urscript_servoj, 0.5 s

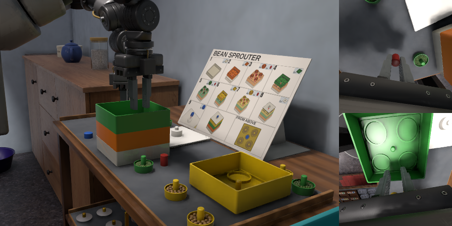R joints 119 12 -106 116 -69 21 -85, 435 -79 157, 0 0 -100, 99 16 0, 25. L joints 112 21 -116 111 -66 13 -35, 488 156 88, 1 -1 -100, -55 -83 0, 18. Torso joints 644. Camera 99 -833 341, 47 85 -24, 88 -48 1
servoj([2.0741, 0.2132, -1.8454, 2.0292, -1.2044, 0.3681, -1.4859]) # right
rq_move(198) # right
servoj([1.9633, 0.3580, -2.0241, 1.9368, -1.1495, 0.2296, -0.6125]) # left
rq_move(214) # left
set_torso([0.644])

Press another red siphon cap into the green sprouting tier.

servoj([2.1769, 0.5179, -1.9912, 2.1356, -1.2086, 0.3878, -1.6241]) # right
servoj([2.1103, 0.1616, -1.8931, 1.8964, -1.1797, 0.4304, -0.5825]) # left
rq_move(255) # left
set_torso([0.643])
